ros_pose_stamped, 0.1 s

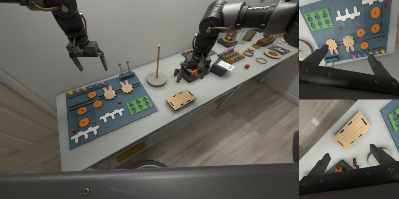R 585 -249 214, 0 0 -100, 0 100 0, 110. L 580 258 293, 0 0 -100, 0 100 0, 110. Base. Camera 125 -3 642, 59 -2 -81, -3 -100 0
right_pose: {position: {x: 0.5847, y: -0.2487, z: 0.2143}, orientation: {x: 0.000, y: -1.000, z: 0.000, w: 0.001}}
right_gripper: {position: 0.1100}
left_pose: {position: {x: 0.5795, y: 0.2577, z: 0.2925}, orientation: {x: 0.000, y: -1.000, z: 0.000, w: 0.001}}
left_gripper: {position: 0.1100}
base: {forward: 0.0000, left: 0.0000, turn_left: 0.000}

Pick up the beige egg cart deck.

right_pose: {position: {x: 0.5836, y: -0.2483, z: 0.2154}, orientation: {x: 0.000, y: -1.000, z: 0.000, w: 0.000}}
left_pose: {position: {x: 0.5786, y: 0.2568, z: 0.2936}, orientation: {x: 0.000, y: -1.000, z: 0.000, w: 0.000}}
base: {forward: 0.0194, left: -0.0009, turn_left: -0.097}
